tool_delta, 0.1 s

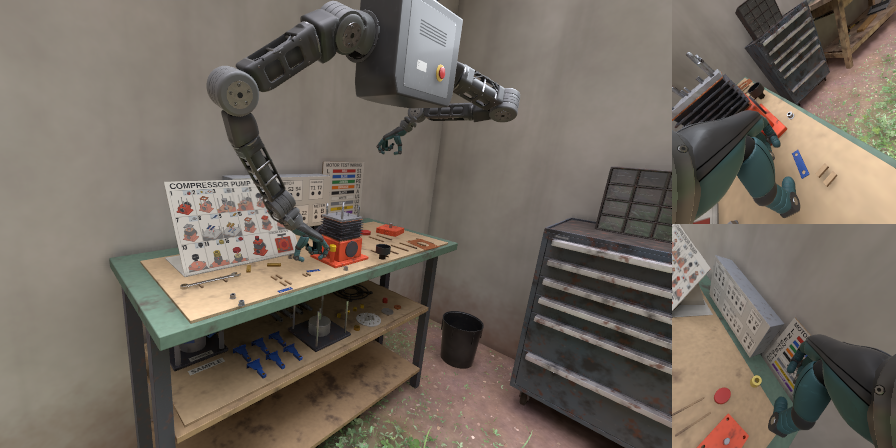R 252 42 1570, -1 100 0, -94 0 35, 25, tips 16 19 106, 16 75 107, 6 43 74, -10 40 66. L -58 387 1028, 1 100 -1, -89 0 -45, 31, tips 16 -15 108, 16 -79 108, 6 -43 74, -10 -40 66. Base. Camera 425, 2 24 97, 100 -6 0

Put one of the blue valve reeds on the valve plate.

R500500500500500500501t500500500i500500500r500500500 L502500502500500500500t500500500i500500501m500500500r500500500 B500500500
